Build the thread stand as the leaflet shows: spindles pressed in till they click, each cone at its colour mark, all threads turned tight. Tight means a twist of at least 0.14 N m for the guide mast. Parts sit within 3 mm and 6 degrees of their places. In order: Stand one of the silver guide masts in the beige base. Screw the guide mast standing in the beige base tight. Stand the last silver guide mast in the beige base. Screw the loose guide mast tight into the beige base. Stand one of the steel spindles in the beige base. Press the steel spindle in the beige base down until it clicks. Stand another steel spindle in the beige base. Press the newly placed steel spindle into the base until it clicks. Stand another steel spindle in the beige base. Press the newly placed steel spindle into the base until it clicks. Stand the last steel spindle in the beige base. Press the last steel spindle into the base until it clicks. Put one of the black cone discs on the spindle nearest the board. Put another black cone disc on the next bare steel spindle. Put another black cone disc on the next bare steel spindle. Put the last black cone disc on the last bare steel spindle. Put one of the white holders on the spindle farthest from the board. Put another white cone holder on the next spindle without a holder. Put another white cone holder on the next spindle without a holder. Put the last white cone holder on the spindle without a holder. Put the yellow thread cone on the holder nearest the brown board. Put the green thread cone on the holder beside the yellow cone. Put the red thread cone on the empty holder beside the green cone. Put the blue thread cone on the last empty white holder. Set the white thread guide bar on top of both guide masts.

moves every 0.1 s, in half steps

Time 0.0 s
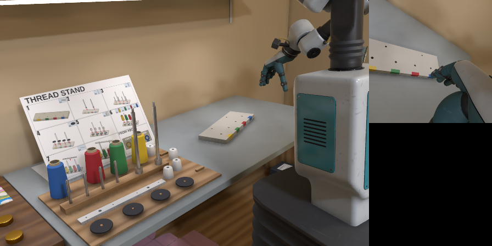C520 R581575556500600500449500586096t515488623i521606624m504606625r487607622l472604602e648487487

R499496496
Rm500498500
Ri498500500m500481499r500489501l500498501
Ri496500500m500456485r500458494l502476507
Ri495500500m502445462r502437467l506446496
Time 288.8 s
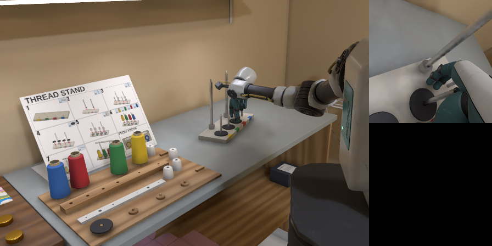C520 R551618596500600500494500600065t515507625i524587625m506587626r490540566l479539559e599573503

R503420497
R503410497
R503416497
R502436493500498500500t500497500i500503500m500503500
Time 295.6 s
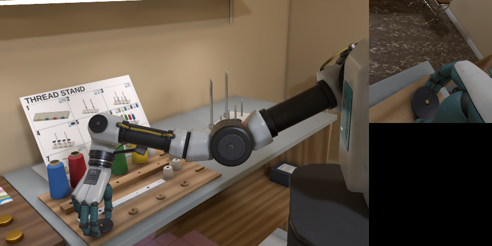C520 R443623421500600500471500404051t515512625i524579626m506579626r490540566l478539560e524575428

Rt500505499i500498499m500498499l501500499
Rt501512499i500496500m500496499r500500497l501500497
Rt501516498i499494499m500494498
Rr500500497l501500497
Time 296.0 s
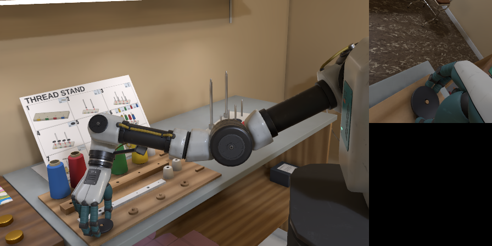C520 R443623421500600500471500404049t515515624i524579625m506578625r490540563l479539557e524575428

Rt500515498i499491499m500492499r500500497l501500497
Rm500492499
Rr500500497l500500498
Rr500501497l500500498
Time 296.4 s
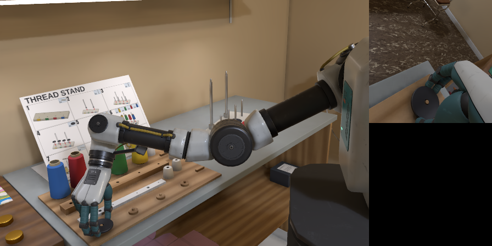C520 R443623421500600500471500404049t515515624i524579625m506578625r490540560l479539554e524575428

hold
Rt501515498r500501498l500501498
R504486499
R504476500
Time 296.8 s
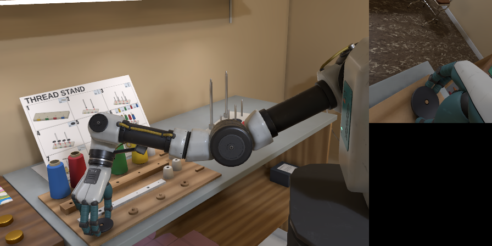C520 R443622421500600500471500404049t515515624i524579625m506578625r490541558l479540552e524575428

R511470513500506500500r500501499l500501499
R521472531500512500500
R534472555500522500500
R547466576500530500500r499501499l500501499
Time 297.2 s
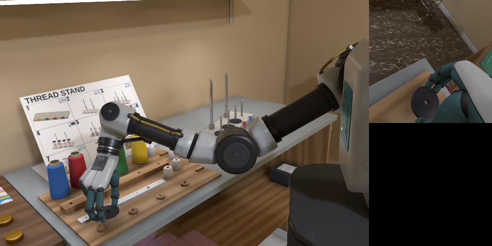C520 R448616429499600500462500408049t515515624i524579625m506578625r490542557l478541551e527581429

R558462593499538498500
R562460605499542498500
R564460608499544498500
R564460610502544499500
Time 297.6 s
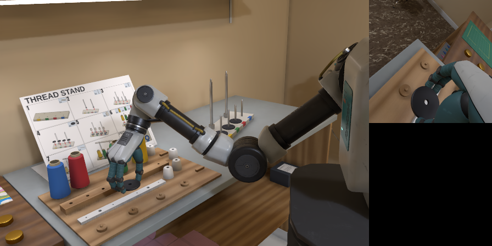C520 R460609450500600500437499422049t515515624i524579625m506578625r490542556l478542551e537592439

R564462610502544499500
R566462609499544498500
R567464611499544498500
R565464612500542500500
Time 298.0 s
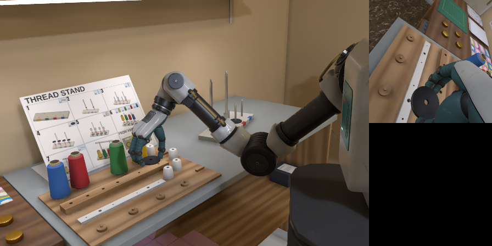C520 R472603472500600500417500444049t515515624i524579625m506578625r490542556l478542551e548597457

R564466610500542500500
R564466608500542500500
R561468603500540500500
R557472598500536500500
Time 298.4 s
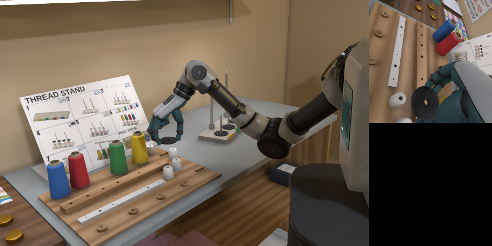C520 R484597494500600500405500469049t515515624i524579625m506578625r490542556l478542551e565595477

R549476582500530500500
R538482565500522500500
R527488543500514500500
R517492528502510499500
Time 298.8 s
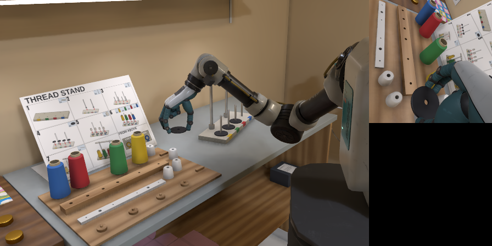C520 R491594506500600500401500483049t515515624i524579625m506578625r490542556l478542551e577589490

R509494512
hold
hold
hold
B501497495
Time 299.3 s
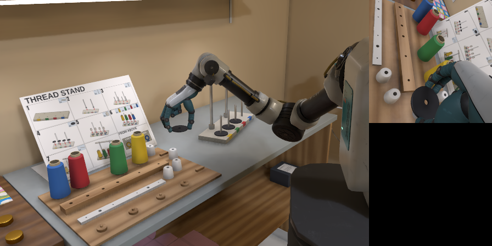C520 R492594507500600500401500485049t515515624i524579625m506578625r490542556l478542551e579588491

B504488482
B508475464
R502500506498500501500 B511464448
B512457438
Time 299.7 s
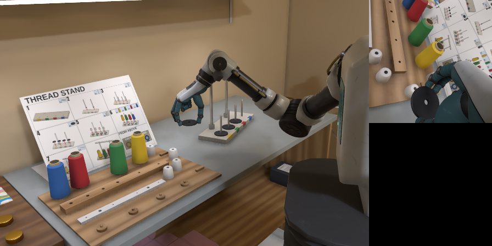C520 R503594523500600501400500493049t515515624i524579625m506578625r490542556l478542551e589588501

B512455436
B511461444
B509471457
B505484475
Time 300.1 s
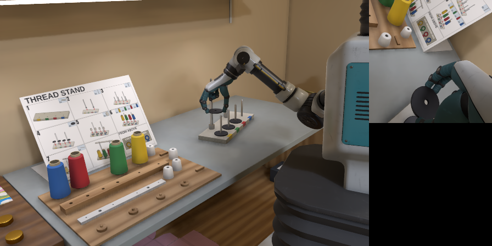C520 R528595554500600499400500509049t515515624i524579625m506578625r490542556l478542551e608588516

hold
hold
hold
hold
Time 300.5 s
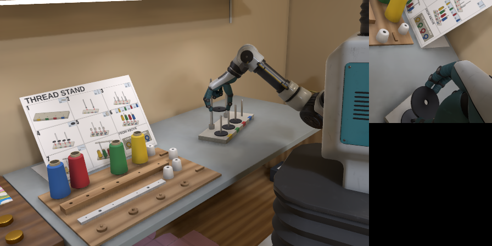C520 R529593554500600500401500511049t515515624i524579625m506578625r490542556l478542551e610588517

hold
hold
R501496497
hold
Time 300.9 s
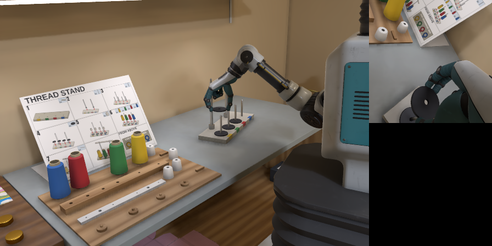C520 R530594555500600500401500511049t515515624i524579625m506578625r490542556l478542551e610588517

hold
hold
R502496499
R514496508500502500500
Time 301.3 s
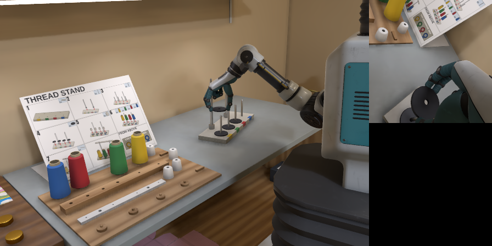C520 R530594555500600500401500511049t515515624i524579625m506578625r490542556l478542551e610588517

R530494516500506500500
R554492535500512500500
R571492550500516500500
R585492570500524500500
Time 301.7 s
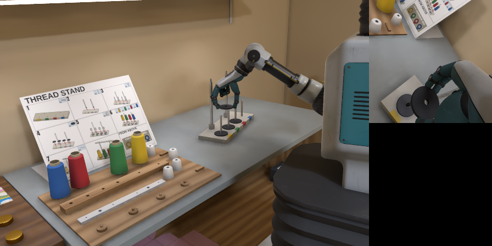C520 R539593562500600500402500518049t515515624i524579625m506578625r490542556l478542551e624580522

R588494582500528500500
R584494596500534500500
R575496604500536500500
R559500614502540499500
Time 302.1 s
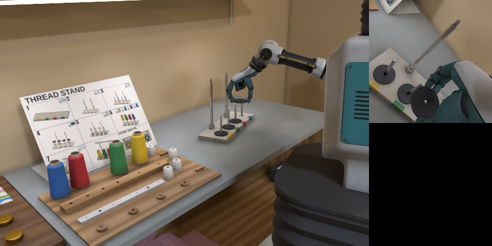C520 R555593580500600499408500538049t515515624i524579625m506578625r490542556l478542551e641562525

R546506619502542499500
R531512619503542501500
R517516609500540500500
R502518589502534499500t502515498r500501500
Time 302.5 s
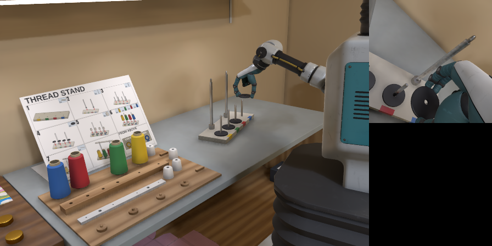C520 R563595604499600500422499562049t515515624i524579625m506578625r490542556l478542551e626570526

R493518565501526497500
R492516540503516497500
R491512521501510497500
R494506507502504499500
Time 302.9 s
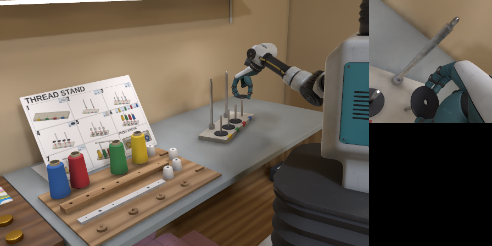C520 R562599614500600499430500572049t516514624i524579625m506578625r490543556l478542551e611572527

hold
hold
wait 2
R500496496
hold
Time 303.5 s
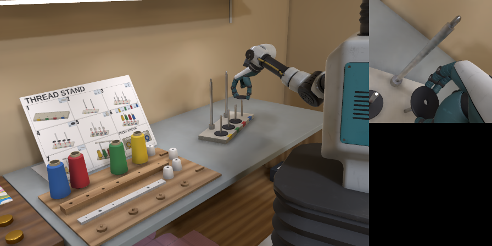C520 R561600614500600500431500572049t516514624i524579625m506578625r490543556l478542551e610572527

R502496495
hold
hold
Rt500515498
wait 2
R502500495
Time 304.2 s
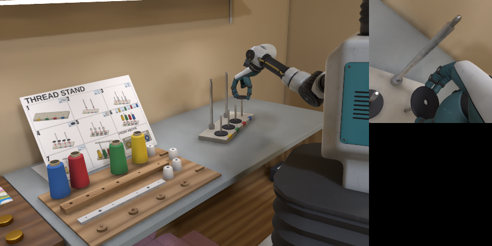C520 R561600614500600500431500573049t516514624i524579625m506578625r490543556l478542551e611572527

R503504497
R503508497
R503508497
R500506496
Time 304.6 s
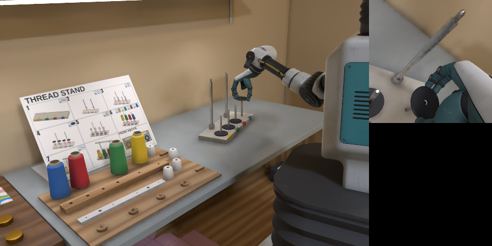C520 R562602614500600500431500572049t516514624i524579625m506578625r490543556l478542551e611573527

R500504496
hold
hold
hold
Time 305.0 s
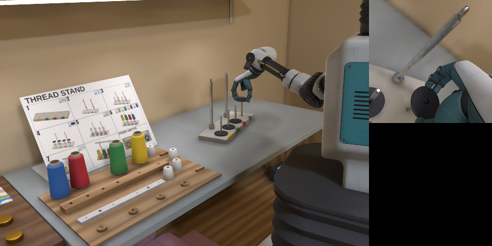C520 R562603614500600500431500572049t515515624i524579625m506578625r490543556l478542551e611573527

R500510496
R500526496
R500546496
R503556497
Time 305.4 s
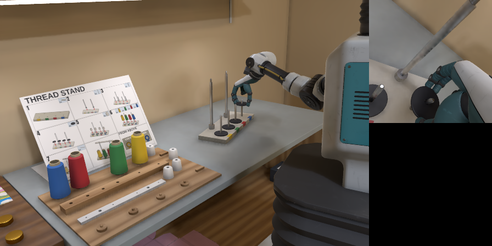C520 R562609614500600500431500572049t515515624i524579625m506578625r490543556l478542551e611575526

R502560495
R500552496
R500538496
R500524496t500511499i499494500m500494499
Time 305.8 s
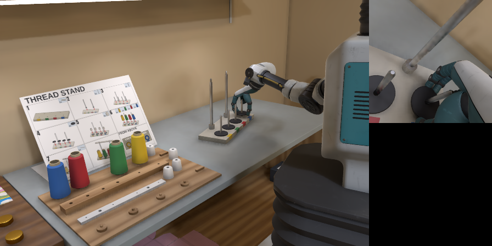C520 R562619614500600500431500572049t515515624i524579625m506578625r490543556l478542551e610578524

R500508496t500504500i500498500m500498500
Rt500499500i500501500m500501500
Rt500497500i500503500m500503500
Rt500495500i500505500m500505500
